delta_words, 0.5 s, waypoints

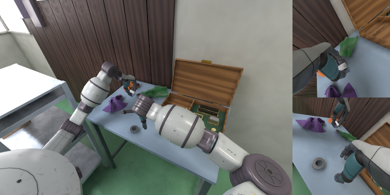R -48 614 566, 1 100 1, 12 -1 99, 72, tips 21 12 153, 30 104 155, 5 104 155. L -158 588 849, 1 100 0, -67 1 -75, 29, tips 22 -33 153, 30 -82 155, 6 -83 154. Base. Camera 1554, -5 61 79, 100 8 0

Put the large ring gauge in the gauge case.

R left 83 down 22 near 5 ccw 5 open 1t500500500i500500500m500500500 L up 2 tipaway 0 close 15t504465488i499524492m500511495 B500500500
